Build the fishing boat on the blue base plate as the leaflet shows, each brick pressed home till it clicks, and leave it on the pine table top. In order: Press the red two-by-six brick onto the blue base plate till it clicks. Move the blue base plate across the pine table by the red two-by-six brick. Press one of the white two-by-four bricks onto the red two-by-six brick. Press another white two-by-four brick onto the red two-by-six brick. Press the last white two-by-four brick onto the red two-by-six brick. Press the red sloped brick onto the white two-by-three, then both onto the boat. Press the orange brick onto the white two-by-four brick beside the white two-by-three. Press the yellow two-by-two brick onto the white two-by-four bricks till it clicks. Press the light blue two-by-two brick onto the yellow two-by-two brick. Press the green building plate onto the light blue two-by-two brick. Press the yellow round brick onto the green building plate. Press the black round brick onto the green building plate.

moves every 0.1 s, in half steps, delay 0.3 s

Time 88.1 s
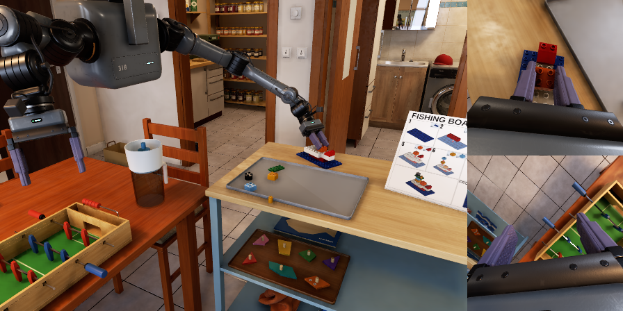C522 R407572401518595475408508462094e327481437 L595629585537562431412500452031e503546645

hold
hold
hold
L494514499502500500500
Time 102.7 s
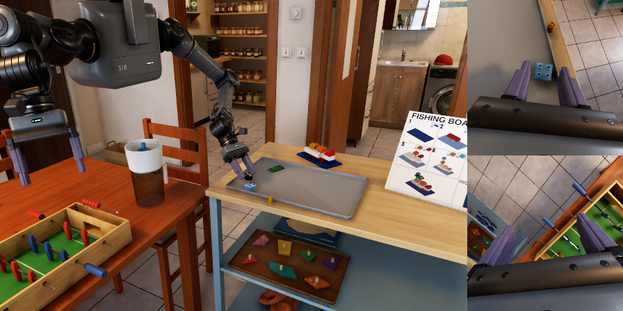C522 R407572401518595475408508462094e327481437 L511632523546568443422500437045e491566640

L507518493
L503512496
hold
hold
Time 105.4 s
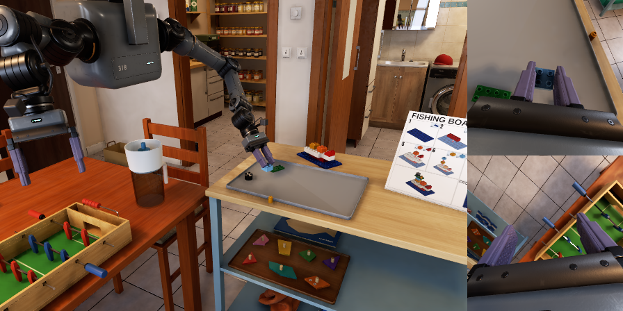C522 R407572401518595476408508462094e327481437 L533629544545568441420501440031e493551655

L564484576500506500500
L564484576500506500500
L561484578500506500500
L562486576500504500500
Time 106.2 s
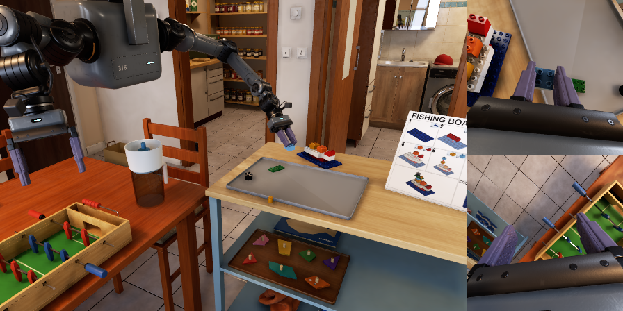C522 R407572401518595475408508462094e327481437 L560622578539568438415500447031e490533669

L559492567500504500500e512496490
L550496556e514500486
L541500538
L529504524
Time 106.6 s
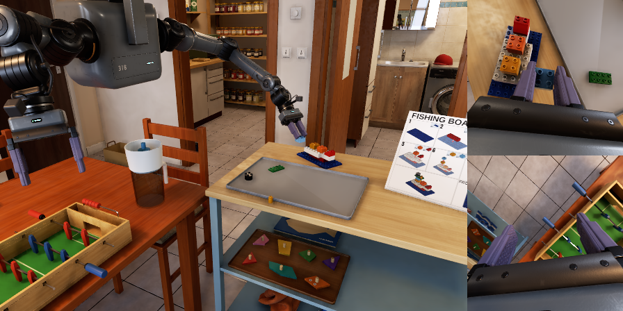C522 R407572401518595475408508462094e327481437 L574619595537567436413500450031e491531669

L519504511
L510504503502502500500
L504504501
L502502500500500500500
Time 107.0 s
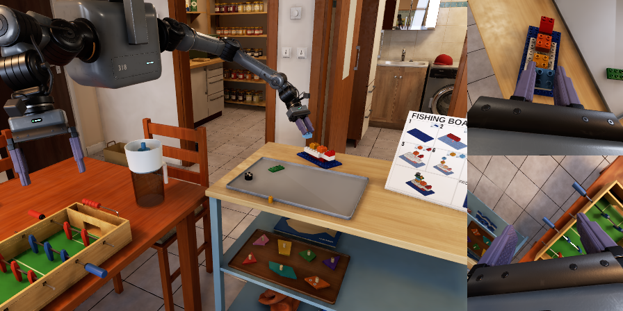C522 R407572401518595475408508462094e327481437 L583618605536567436413500451031e493532666

hold
hold
hold
L507500483
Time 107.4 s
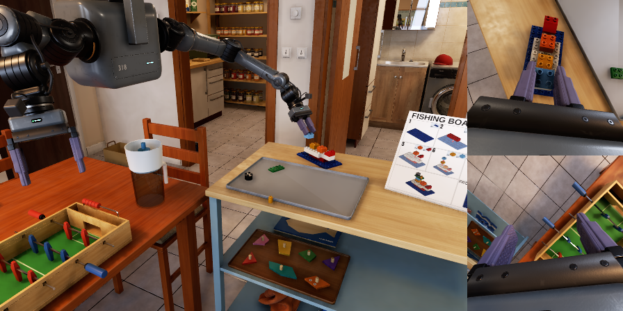C522 R407572401518595475408508462094e327481437 L585619605536568436412500452031e494533664

L515500468
L520502459500502498500
L520504462
L512510473
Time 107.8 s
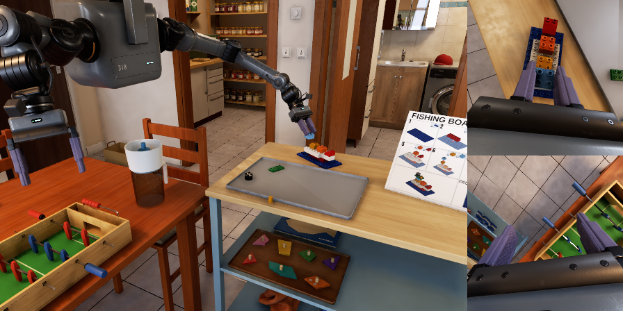C522 R407572401518595475408508462094e327481437 L586619603535568436412500452031e495533664

L506514487
L503510494
L502506498
L500506500
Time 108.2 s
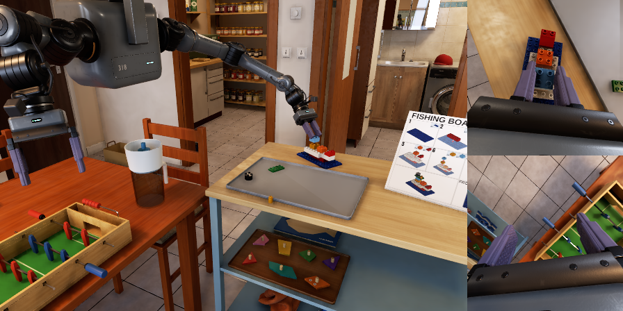C522 R407571401518595475408508462094e327481437 L589621596535568435412501452031e498536658

L500506500
L500506500
L500504500
hold
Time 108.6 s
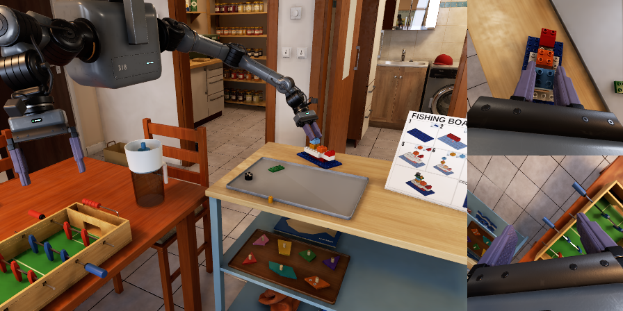C522 R407572401518595475408508462094e327481437 L590622596536568435412501452031e499538657

hold
L500502502
L499502504
L501502504
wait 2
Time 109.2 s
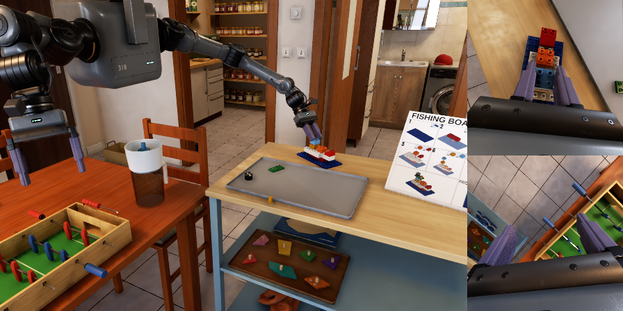C522 R407572401518595475408508462094e327481437 L590623596536567435412501452031e499538656

L498502498
hold
hold
hold
L496510499
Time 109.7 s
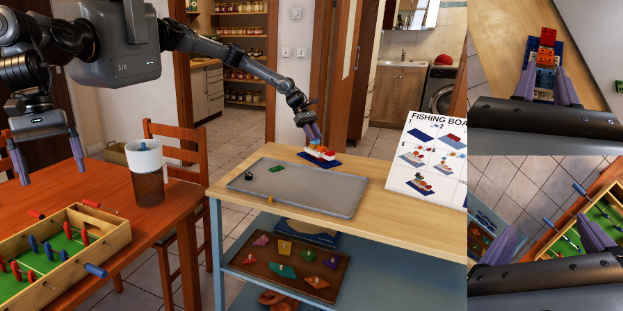C522 R407572401518595475408508462094e327481437 L590623596536568435412501452031e499538656

L494518499502500502500
L492524501
L490524501504500503500
hold
hold
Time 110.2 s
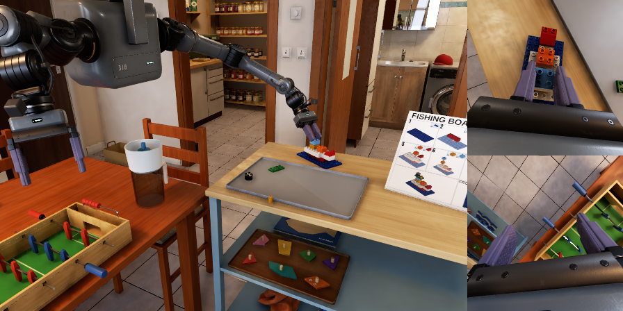C522 R407572401518595475408508462094e327481437 L590624596536568435412501452031e499538656

hold
L494512499502500500500
L498502500500500500500
L500500498
L500498498500500500519
hold
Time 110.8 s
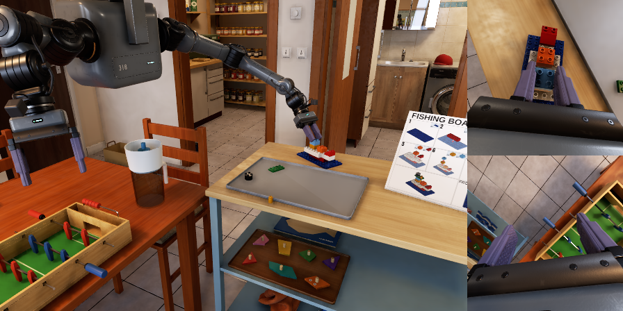C522 R407572401518595475408508462094e327481436 L590624596536567435412501452031e499538656

hold
hold
hold
hold
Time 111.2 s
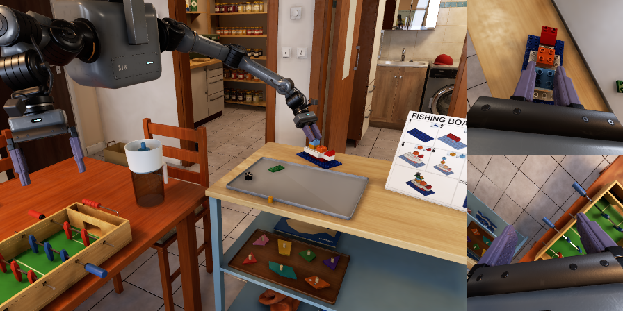C522 R407571401518595475408508462094e327481437 L590624596536567435412501452031e499538656

hold
L500500500
hold
hold
L500498500
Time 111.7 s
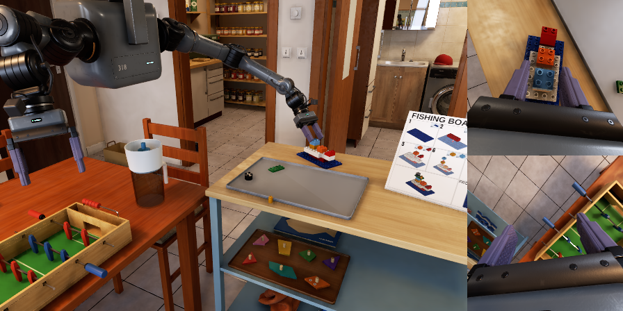C522 R407571401518595475408508462094e327481437 L590624596536567435412501452050e499538656

L498484500
L492470497
L473464488
L453466477500500500527
L432482468500498500500
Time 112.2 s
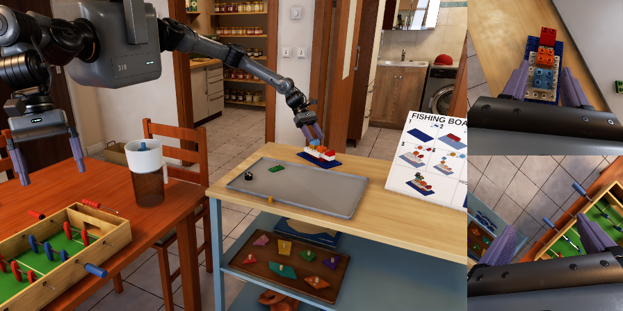C522 R407571401518595475408508462094e327481437 L590622596536567435412501452050e499538657

L421498460
L413512457500496502500
L415518457500496502500
L417524460502496502500
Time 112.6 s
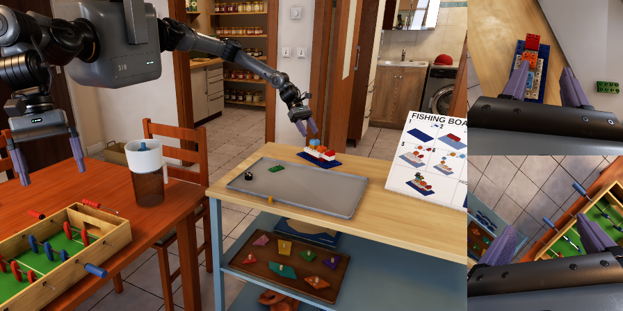C522 R407572401518595476408508462094e327481437 L580616591537567436413501452050e494532665

L419530460502496502500
L421534460
L423536458500498500500
L433536462500496500500
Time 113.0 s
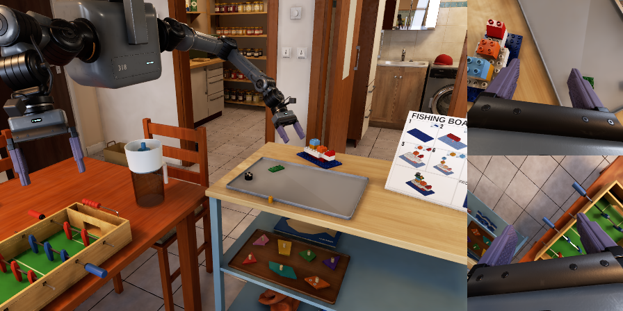C522 R407571401518595475408508462094e327481437 L561619581538568438414501449077e490531670

L446536466
L466532473
L481526481
L494516489
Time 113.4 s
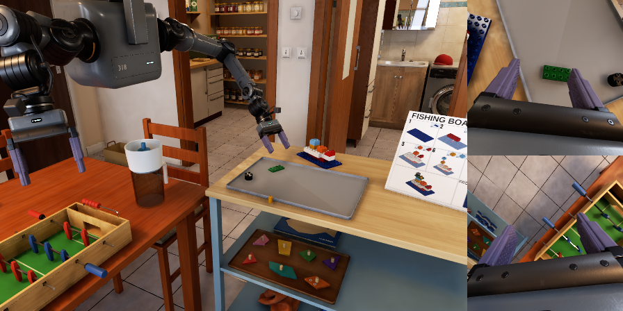C522 R407571401518595475408508462094e327481437 L545627572539569439415501447077e489535669

L501508494
hold
L500500500
hold
